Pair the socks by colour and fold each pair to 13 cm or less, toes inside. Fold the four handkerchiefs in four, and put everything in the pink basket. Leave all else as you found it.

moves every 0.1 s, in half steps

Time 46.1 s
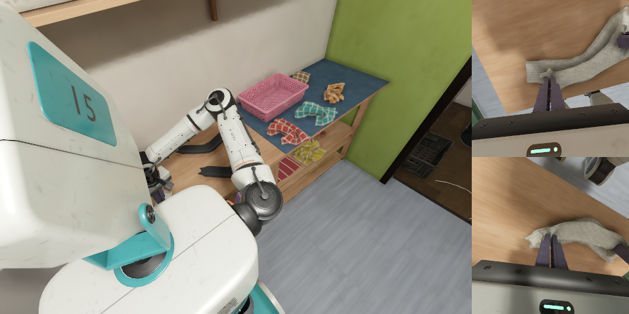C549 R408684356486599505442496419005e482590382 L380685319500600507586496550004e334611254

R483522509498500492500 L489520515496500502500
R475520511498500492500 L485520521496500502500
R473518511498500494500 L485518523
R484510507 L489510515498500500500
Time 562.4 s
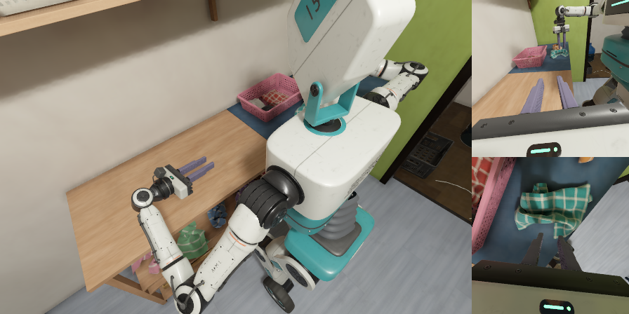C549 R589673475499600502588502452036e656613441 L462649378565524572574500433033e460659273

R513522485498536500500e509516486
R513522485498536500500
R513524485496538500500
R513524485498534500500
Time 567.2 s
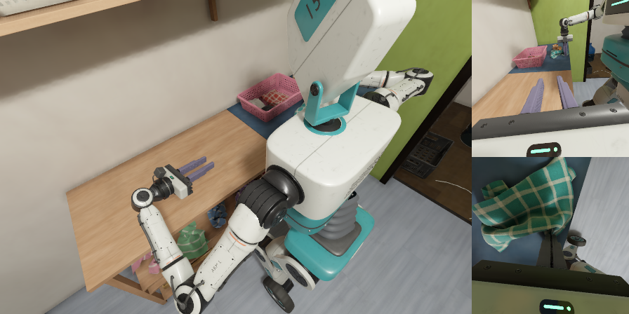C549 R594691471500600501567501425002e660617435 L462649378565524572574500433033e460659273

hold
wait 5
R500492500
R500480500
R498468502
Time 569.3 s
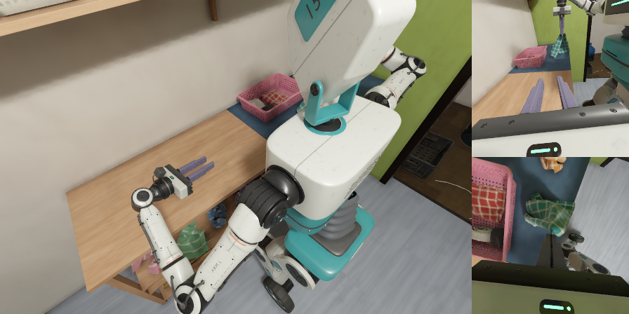C549 R590641474496600505572506431002e654609443 L462649378565524572574500433033e460659273

R496474502500498500500
R496486502500498500500
R496486502500496502500
R496486500502496502500
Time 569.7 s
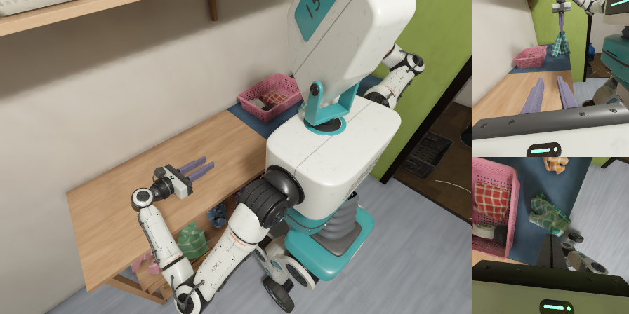C549 R589638474495600505573507432002e652607445 L462649378565524572574500433033e460659273

R498486500
R498486500502498500500
R498486502e496494504
R498486502500498502500e496494502
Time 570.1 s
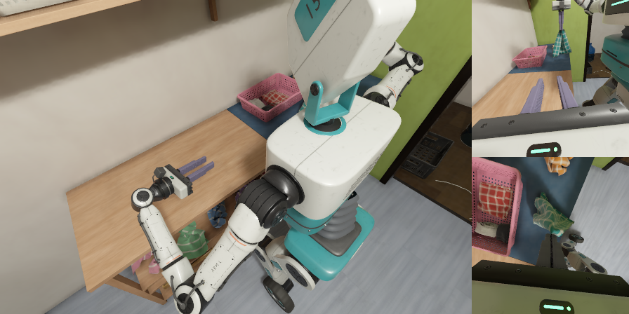C549 R588634474495600506574508433002e651606446 L462649378565524572574501433033e460659273

R498486502500496502500e498494500
R498486500e504480494 Le500498500
R494468500502494502500e500464494
R486432501504490504500e494440496
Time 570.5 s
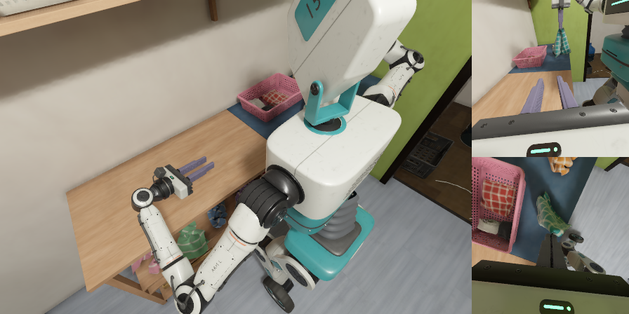C549 R587632474494600506576508435002e651604446 L462649378565524572574500433033e460659272

R482400501506486506500
R478388499508484506500
R476410495508484506500
R476430497506484506500
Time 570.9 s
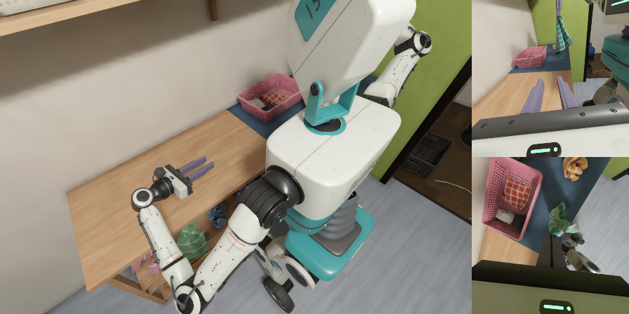C549 R582610474488599510583515446002e648588445 L462649378565524572574500433033e460659272

R476440495506484506500
R474452493506486506500
R476464493506482504500
R478472491504472502500
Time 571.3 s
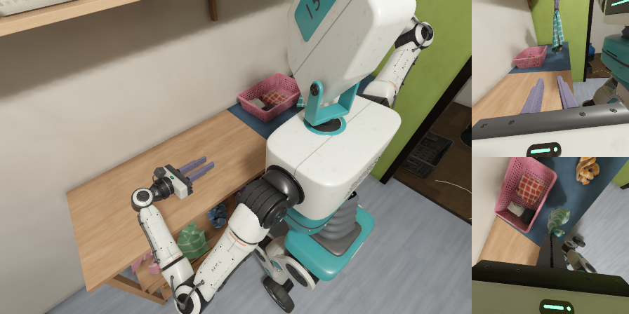C549 R577600473483598512589520459002e644581444 L462649378565524572574500433033e460659272

R477478489504468500500e484488507
R475480489506468500500e481490511
R475482489506466498500e484488507
R475482487504466498500
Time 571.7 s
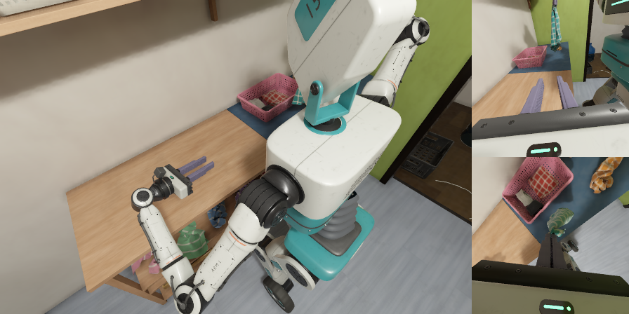C549 R572596470481598511597520484002e641578446 L462649378565524572574501433033e460658272

R475484485504468500500
R473484485506468500500
R479488487504474500500
hold
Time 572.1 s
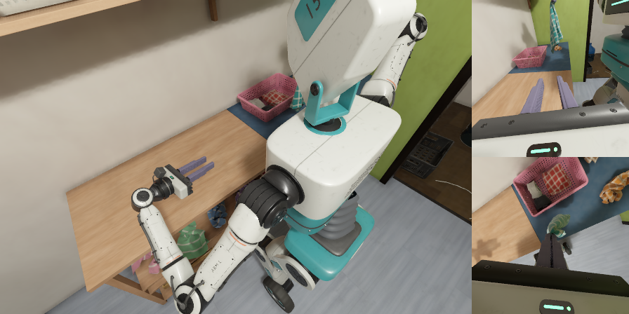C549 R567593467480597510598520504002e637574446 L462649378565524572574500433033e460659272

hold
R500500500500500500500
R500500500
hold
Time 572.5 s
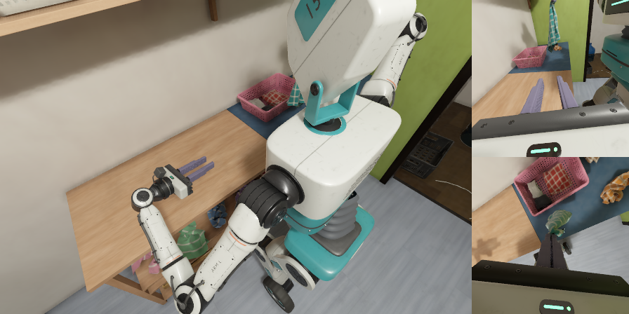C549 R567593467480597510598520505002e637574446 L462649378565524572574500433033e460659272

hold
R498500500500498500500
R488496493502486500500
R477490485504472498500
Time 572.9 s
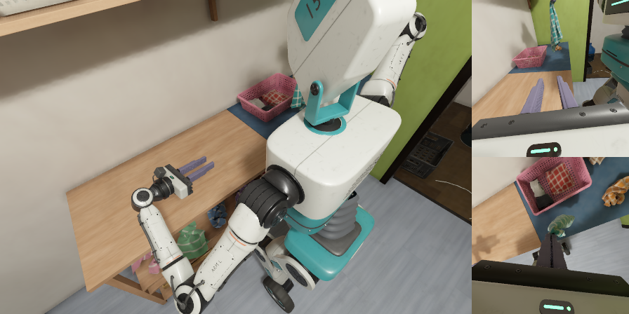C549 R565592466479597509597520512002e637574447 L462649378565524572574500433033e460659272

R471488480506466498500
R471490480506466500500
R473494483504468500500
R471494482504468500500
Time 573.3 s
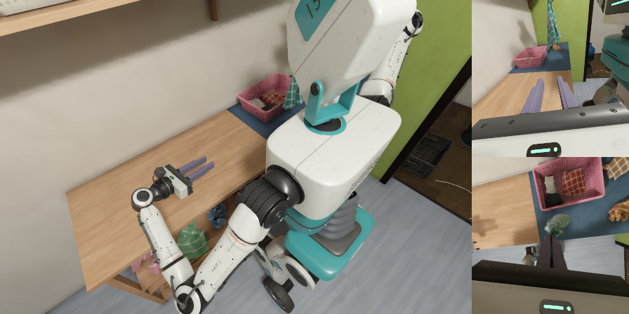C549 R559590462478597507591518537002e633571447 L462649378565524572574500433033e460658272

R471496480506466500500e486484497
R471498478506466500500
R473498479506468500500
R473500479506468500500
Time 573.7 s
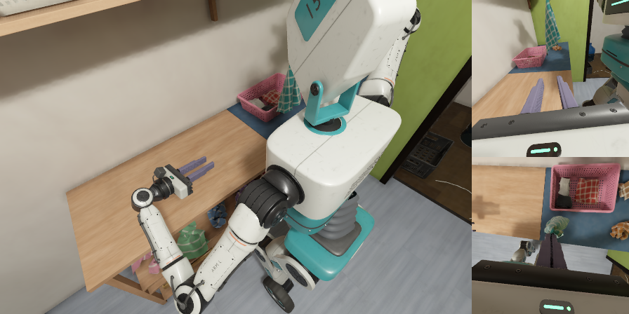C549 R553590458476597506581516557002e630568447 L462649378565524572574500433033e460659272

R471500478506468500500
R471500478508468500500
R469500478508468500500
R469500478506470500500
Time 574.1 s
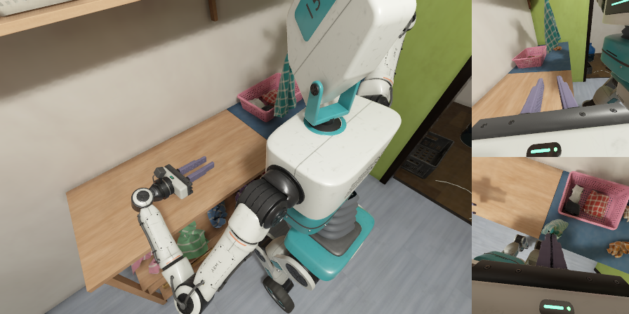C549 R546590452475597506562511578002e626566448 L462649378565524572574500433033e460659272

R469500478506470500500
R469500476508468500500
R469500476508468500500
R469500476506468500500e480486497
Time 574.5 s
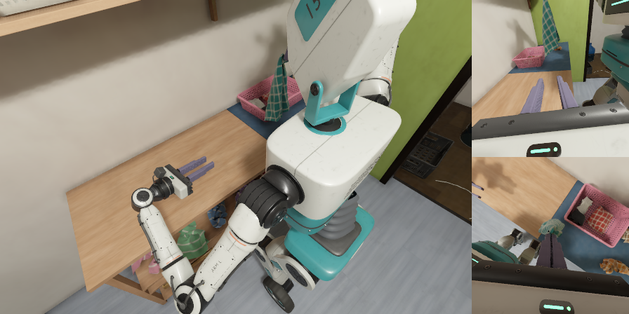C549 R539590447474596505542506591002e621565449 L462649378565524572574500433033e460659272

R469500476506468500500e478486497
R469498476508470500500
R469500476508470500500
R469500476506468500500
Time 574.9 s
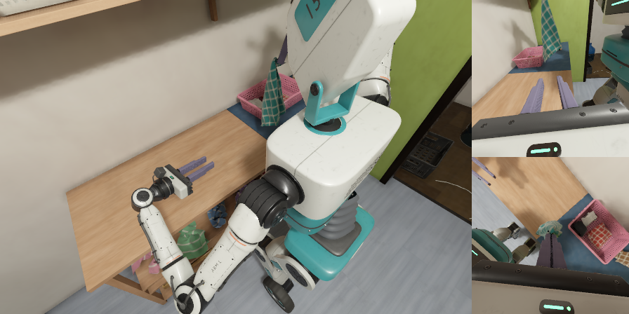C549 R532590442473596504519501598002e616562448 L462649378565524572574500433033e460659272

R471500476506468500500
R471500478506468500500
R471500478508468500500
R471500478508470500500
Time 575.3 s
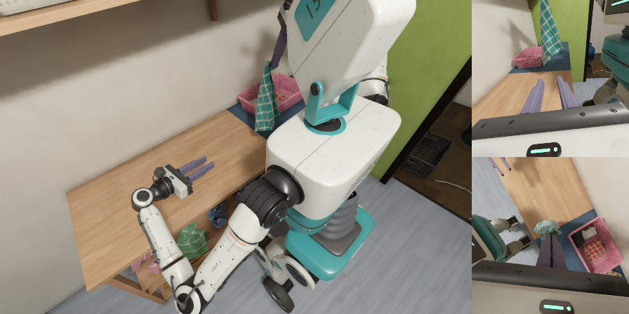C549 R526590437472596503494495600002e610561449 L462649378565524572574500433033e460659272

R471500476506470500500
R473500477506472498500
R473500479506472498500
R473500477504472498500e474490495
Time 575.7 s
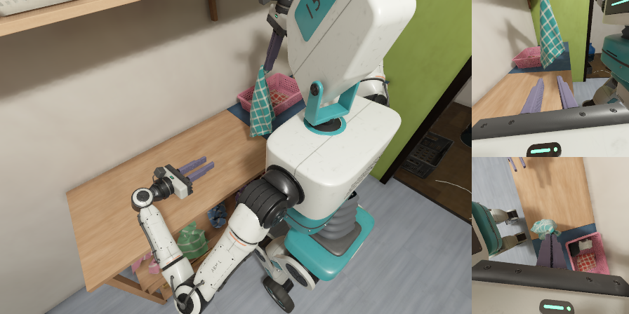C549 R519590432473596501472491596002e603559449 L462649378565524572574500433033e460659272

R475500477504472498500
R477500477506472500500
R477500477506472500500
R479500479504474498500
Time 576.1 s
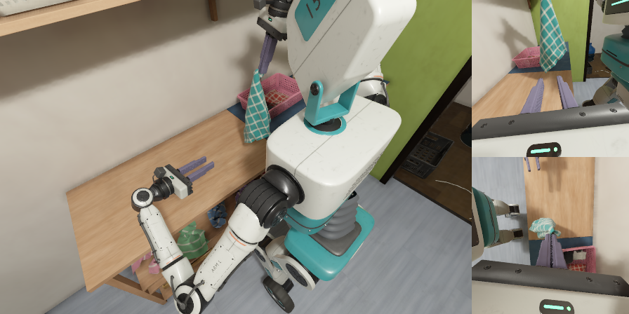C549 R514590427474597500453487587002e597558448 L462649378565524572574500433033e460658272

R487500487502484498500
hold
hold
hold
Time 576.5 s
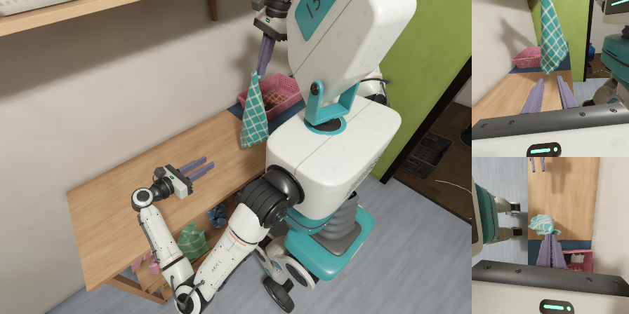C549 R513590426474597499449487585002e595557448 L462649378565524572574500433033e460658272

hold
hold
R500500500
hold
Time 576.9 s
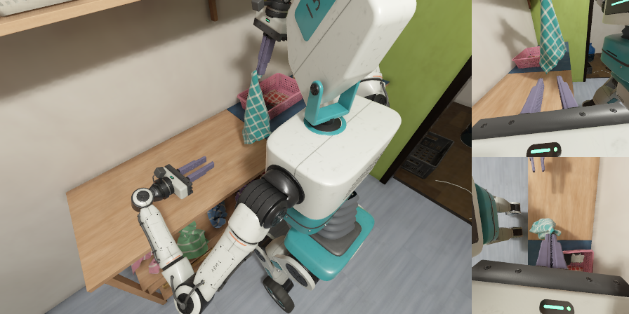C549 R513590426474597499449487585002e595557448 L462649378565524572574500433033e460658272

hold
hold
hold
hold
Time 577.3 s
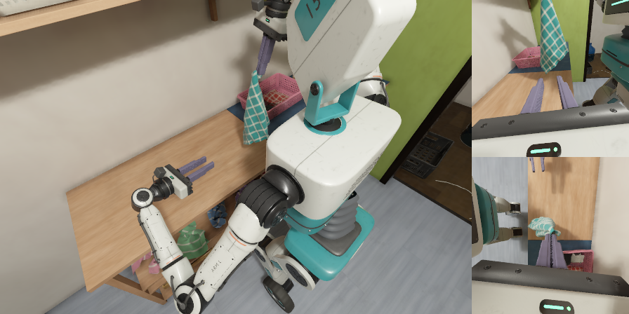C549 R513590426474597499449487585002e595557448 L462649378565524572574500433033e460658272

hold
hold
hold
hold
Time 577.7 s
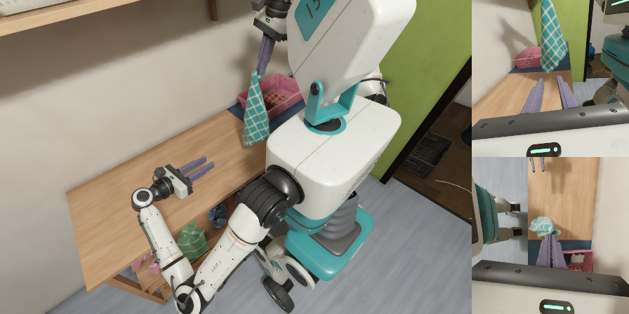C549 R513590426474597499449487585002e595557448 L462649378565524572574500433033e460658272

hold
hold
hold
hold
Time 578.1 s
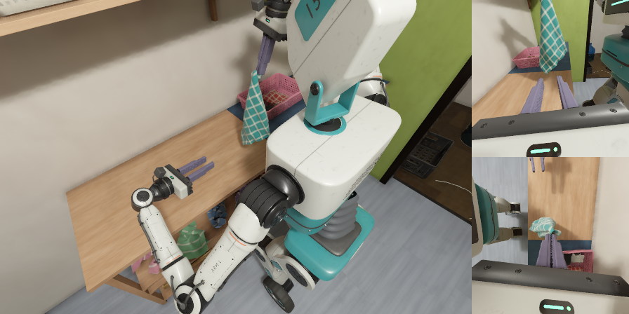C549 R513590426474597499449487585002e595557448 L462649378565524572574500433033e460658272

hold
hold
hold
hold
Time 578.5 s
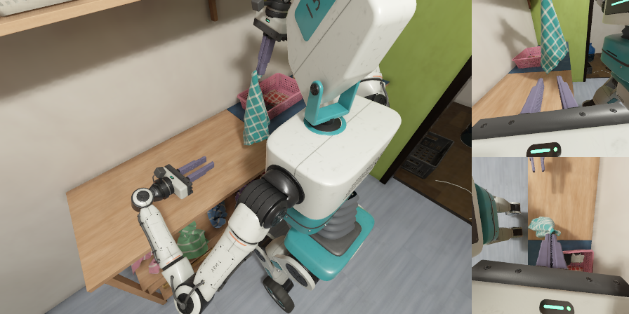C549 R513590426474597499449487585002e595557448 L462649378565524572574500433033e460658272

hold
hold
hold
hold
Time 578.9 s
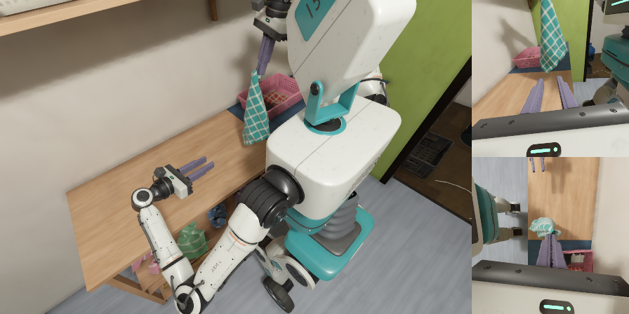C549 R513590426474597499449487585002e595557448 L462649378565524572574500433033e460658272

hold
hold
hold
hold
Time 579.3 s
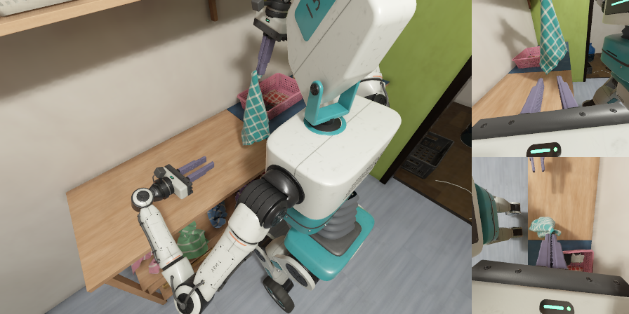C549 R513590426474597499449487585002e595557448 L462649378565524572574500433033e460658272

hold
hold
hold
hold
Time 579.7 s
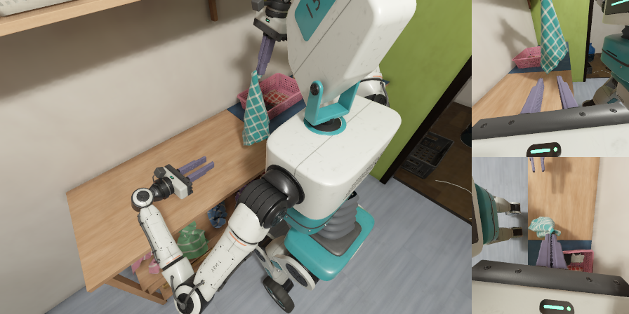C549 R513590426474597499449487585002e595557448 L462649378565524572574500433033e460658272

hold
hold
hold
hold
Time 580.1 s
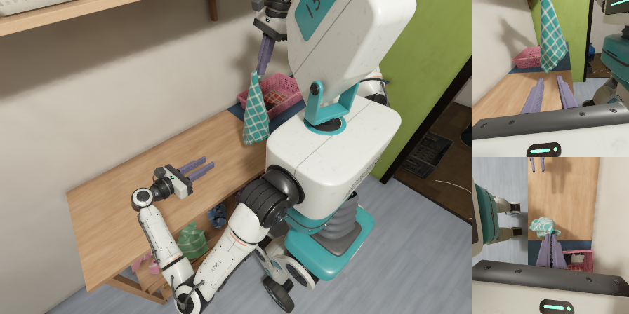C549 R513590426474597499449487585002e595557448 L462649378565524572574500433033e460658272

R500500500504488500500 L504500504500502500500
R500500500506476500500 L508498508
R500500500508472500500 L509498511500502498500
R502500498506472500500 L509496511
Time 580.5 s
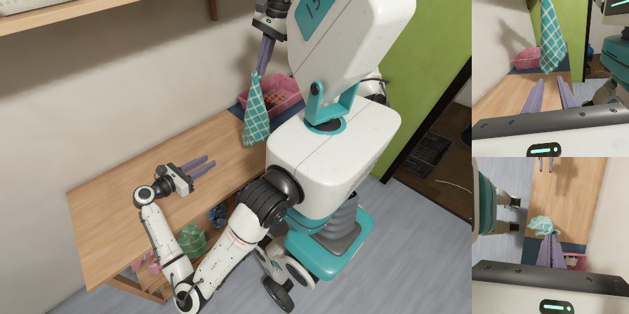C549 R513590426474597499435483574002e594558448 L463648380566524571573500432033e459659274

R502500498506472500500 L511496511
R502500500506472498500 L513496513500502500500
R500500498508472498500 L513496515
R500500498508472500500 L513496515
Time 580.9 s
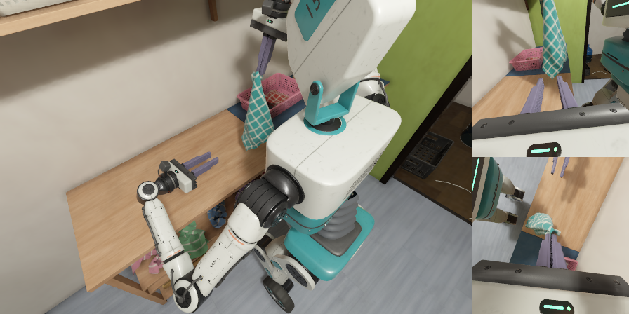C549 R513590425475597499421480558002e592560450 L466647383567524571573500431033e458659276

R502500498506472500500e502502502 L515496515502502500500
R502500498506472500500 L515496517
R500500498506472500500 L515496517
R500500498506470500500 L515494517500500498500
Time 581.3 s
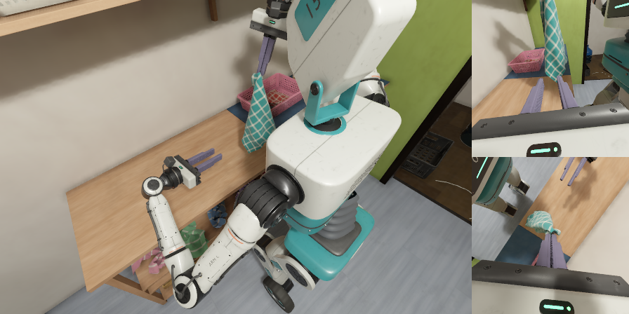C549 R514590425475597498410478538002e592561450 L470647386568523570572500431033e457660278

R502500498506472500500 L517494517500502498500
R502500498508472500500 L517494517
R502500498508472500500 L515496517
R502500498506472500500 L515496517502502500500
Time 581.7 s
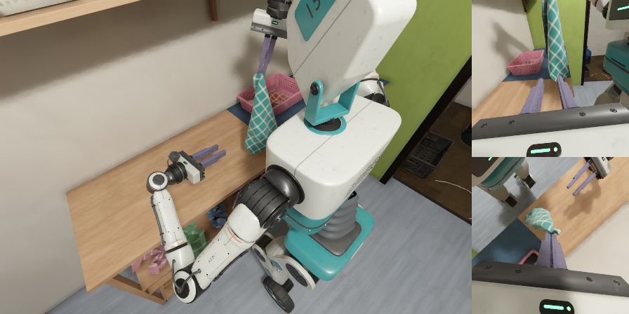C549 R514590425475597498404476517002e591562451 L473645390569522569571500430033e456661281

R500500498506472500500 L515496517
R500500498506472498500 L515496515
R502500498506472498500 L513496515500502498500
R502500498508472500500 L511496513
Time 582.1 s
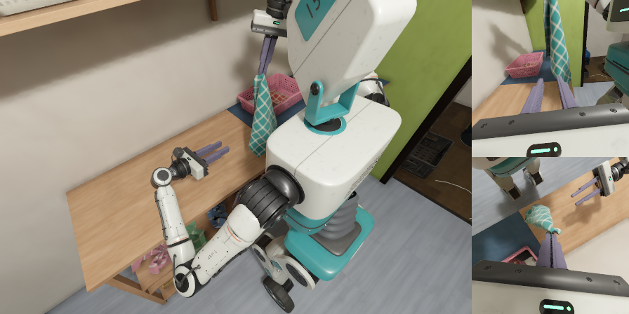C549 R514590424476597497403476494002e589563452 L476645394570521568570500428033e456662284

R502502500508472500500e500502500 L511496513
R500500498506472500500 L511496511
R500498498506472500500e502496496 L509498511502502500500
R500500498506474500500e508490494 L508498508
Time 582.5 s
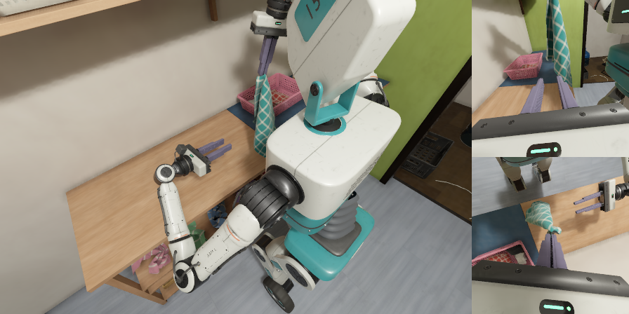C549 R514590424476597497407476473002e589563452 L479644396571521568569500428033e455663287

R500500498504484500500 L506498504
R500500500
hold
hold
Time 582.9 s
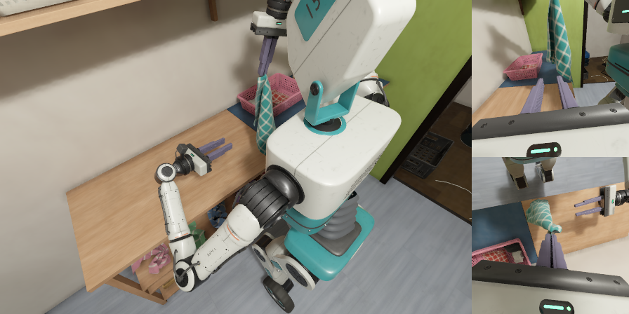C549 R514590424476597497408477468002e590563452 L479644396570521568569500428033e455663287

hold
hold
hold
hold
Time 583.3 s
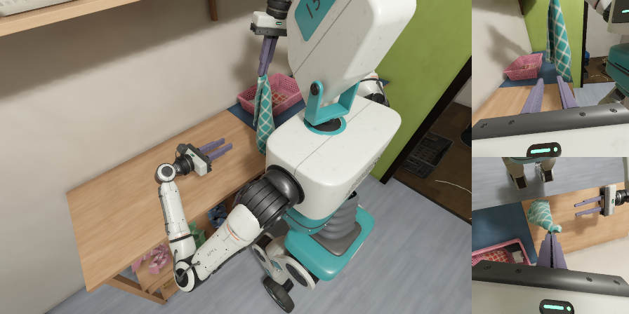C549 R514590424476597497408477468002e590563452 L479644396570521568569500428033e455663287

hold
hold
hold
R500500500500498500500
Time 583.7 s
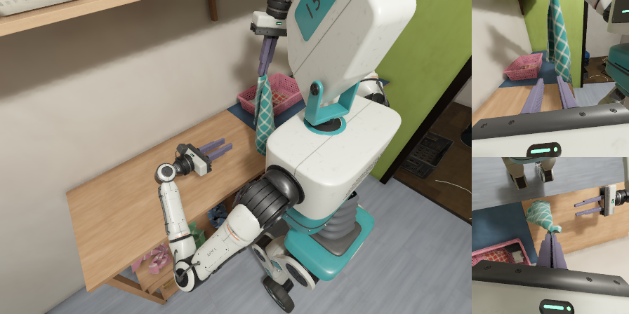C549 R514590424476597497408477468002e590563452 L479644396570521568569500428033e455663287

hold
hold
hold
hold
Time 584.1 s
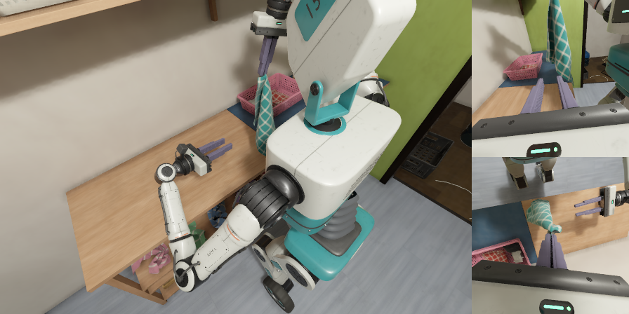C549 R514590424476597497408477467002e590563452 L479644396570521568569500428033e455663287

hold
hold
hold
hold
hold
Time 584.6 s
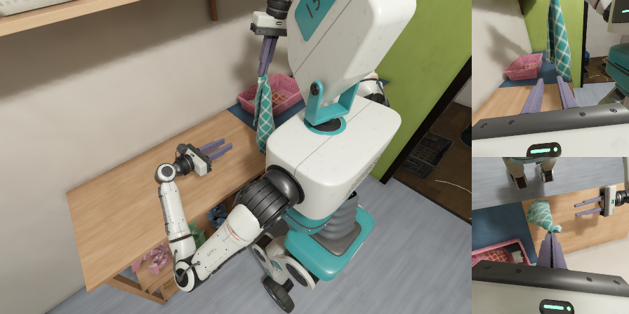C549 R514590424476597497408477468002e590563452 L479644396570521568569500428033e455663287

L523490521500498500500
L544480540500496500500
L552478547500494500500
L550480545500494498497
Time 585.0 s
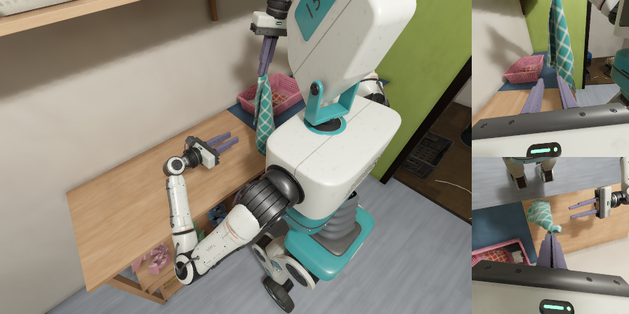C549 R515590424476597497408477468002e590563452 L487641403569521569571500430033e454664293

L546484543500494498500
L544488542500494500500
L540490538500494500500
L536494536500494500500
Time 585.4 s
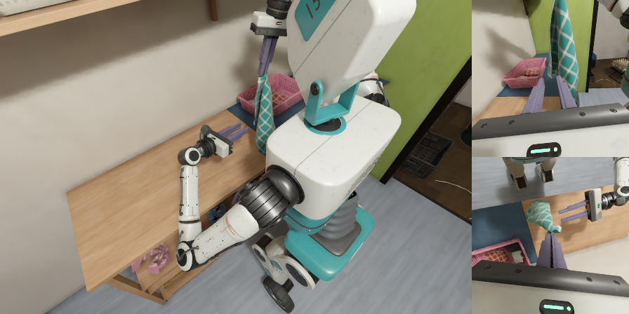C549 R515590424476597497408477468002e590563452 L497638412566521572574500433030e453665301

L534498534
L532500534
L528502532
L526506529
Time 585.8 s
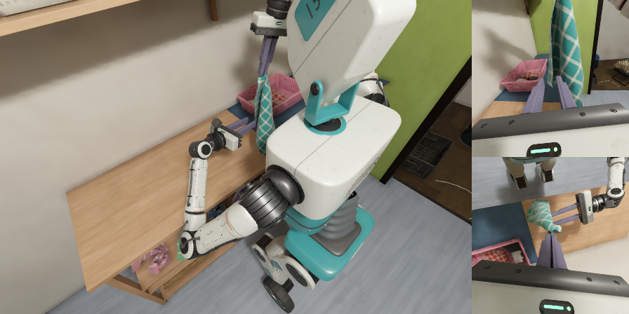C549 R514590424476597497408477467002e590563452 L504638420565521573575500434030e454667309

L526508529
L525510527
L521512527
L517514523
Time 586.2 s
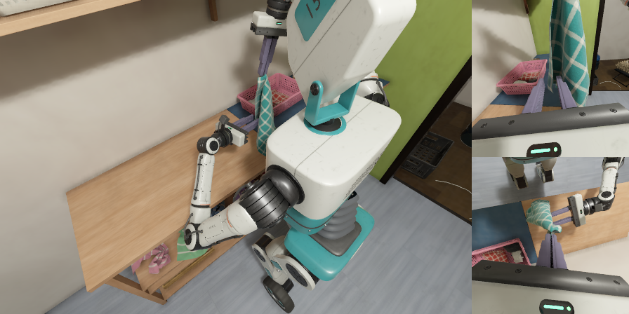C549 R515590424476597497408477467002e590563452 L509640426565521573575500434030e456668316

L509508513
L502504504
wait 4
L500500500500500500492
hold
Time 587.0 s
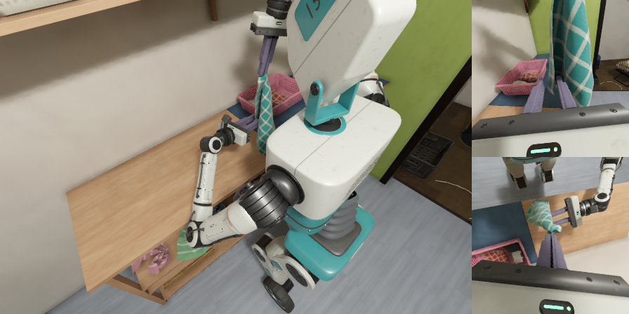C549 R514590424476597497408477467002e590563452 L511641428565521573575500434030e457669317

hold
hold
hold
hold
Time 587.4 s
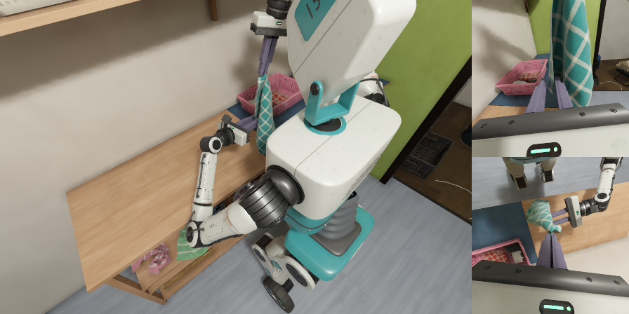C549 R514590424476597497408477468002e590563452 L511641428565521573575500434022e457669317

L500500500500500500491
hold
L500500500500500500494
L500500500500500500494
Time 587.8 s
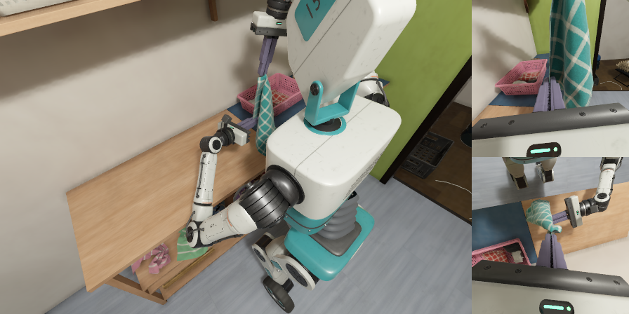C549 R514590424476597497408477468002e590563452 L511641428565521573575500434003e457669317

L500500500500500500495
hold
hold
hold
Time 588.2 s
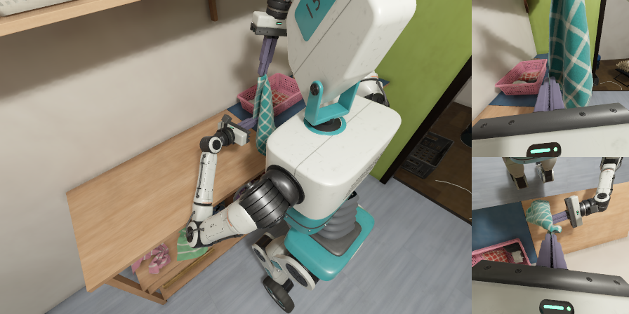C549 R514590424476597497408477467002e590563452 L511641428565521573575500434002e457669317

hold
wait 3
R502504498496512500500 L483498481496502504500
R504508496490522501500 L468496462492506508500
R504510494488526501500 L460496454491506510500
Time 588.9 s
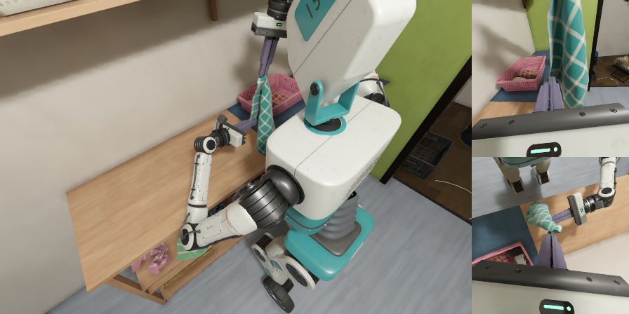C549 R515591423475597495406475479002e591563452 L506640423566526571573500432002e454666314

R504514496488526499500 L458494454489506511500
R502514494488526499500 L456492454485506513500
R500516494488526499500e516502501 L455488451483506517500
R498518492488526499500 L453484447481506519500
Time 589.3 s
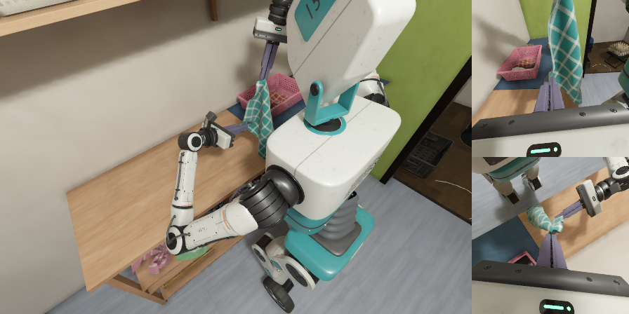C549 R515595422474596491403474501002e594564453 L496638412564541565571501429002e446658309

R497518490488526499500 L451482445481506521500
R495520488488526499500 L451480447481506521500
R493520488488526499500 L451478447479506519500
R491522487488528499500 L451476447479504519500
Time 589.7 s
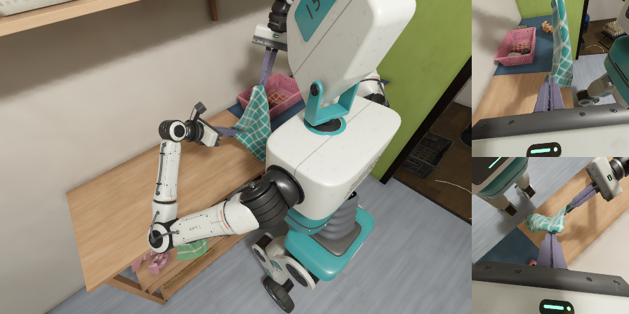C549 R514598420473596489405476519002e595565454 L486634401560557556568500427002e437645307

R491522485488528499500 L453476449481504519500
R489522483486524499500 L453476451483506521500
R487522483486522499500 L453476451483506521500
R485524481486524497500 L453474451481504521500e482440499
